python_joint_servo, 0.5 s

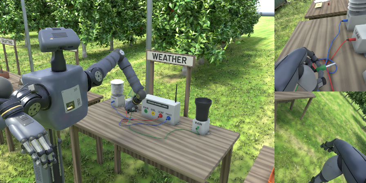R joints -20 78 63 123 87 -98 23, 375 -436 399, 0 0 -100, 100 0 0, 96, tips 15 -12 123, 21 106 124, 4 106 125, -13 107 122, -28 104 102. L joints 18 107 -70 111 -98 76 33, 127 609 83, -2 41 -91, 98 21 7, 3, tips 18 -34 106, 18 -58 108, 7 -45 64, -10 -42 57, -22 -41 52. Torso joints 786. Base. Camera 914 -845 807, -43 84 -32, 89 46 0
right.servo_j([-0.348, 1.368, 1.091, 2.146, 1.526, -1.704, 0.396])
right.gripper.move(0.096)
right.move_thumb(0.015, -0.012, 0.123)
right.move_index(0.021, 0.106, 0.124)
right.move_middle(0.004, 0.106, 0.125)
right.move_ring(-0.013, 0.107, 0.122)
right.move_little(-0.028, 0.104, 0.102)
left.servo_j([0.310, 1.865, -1.230, 1.941, -1.707, 1.322, 0.584])
left.gripper.move(0.003)
left.move_thumb(0.018, -0.034, 0.106)
left.move_index(0.018, -0.058, 0.108)
left.move_middle(0.007, -0.045, 0.064)
left.move_ring(-0.010, -0.042, 0.057)
left.move_little(-0.022, -0.041, 0.052)
torso.move(0.786)
base.move(0.000, 0.000, 0.000)

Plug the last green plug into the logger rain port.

left.servo_j([0.259, 1.787, -1.232, 1.840, -1.959, 1.216, 0.388])
left.gripper.move(0.000)
left.move_thumb(0.018, -0.037, 0.104)
left.move_index(0.019, -0.052, 0.105)
left.move_middle(0.007, -0.045, 0.063)
left.move_ring(-0.011, -0.043, 0.057)
left.move_little(-0.021, -0.041, 0.052)
